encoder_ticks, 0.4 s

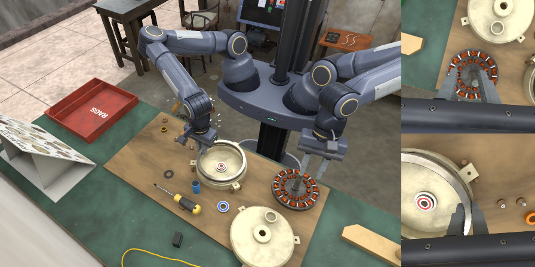R joints 23 63 59 100 107 -76 66, 462 -90 930, -1 -1 -100, 0 -100 1, 11. L joints 65 33 82 117 111 -65 56, 438 275 1045, 29 5 -95, 19 -98 0, 33. Torso joints 576. Base. Camera 917 270 1673, -52 -41 -75, -56 83 -7
2306,2765,2714,3183,3260,1178,2793,11,2786,2422,2976,3374,3314,1309,2681,33,576,0,0,2048

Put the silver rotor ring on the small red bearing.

2310,2777,2706,3181,3254,1190,2790,0,2786,2422,2976,3374,3314,1309,2682,33,577,0,0,2048
